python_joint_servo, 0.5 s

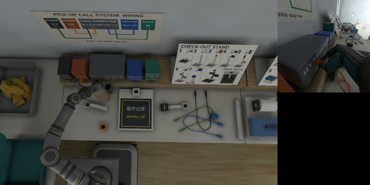R joints -62 70 -73 86 15 31 122, 647 28 139, 72 -4 -69, 1 -100 6, 3, tips 11 29 103, 13 52 106, 6 38 52. Torso joints 520. Base. Camera 309 -221 1314, 22 0 -98, 2 -100 0
arm.servo_j([-1.084, 1.229, -1.273, 1.507, 0.266, 0.542, 2.133])
arm.gripper.move(0.003)
arm.move_thumb(0.011, 0.029, 0.103)
arm.move_index(0.013, 0.052, 0.106)
arm.move_middle(0.006, 0.038, 0.052)
torso.move(0.520)
base.move(0.000, 0.000, 0.000)

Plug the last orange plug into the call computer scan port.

arm.servo_j([-1.099, 1.221, -1.276, 1.534, 0.265, 0.528, 2.129])
arm.gripper.move(0.000)
arm.move_thumb(0.017, 0.063, 0.083)
arm.move_index(0.022, 0.012, 0.080)
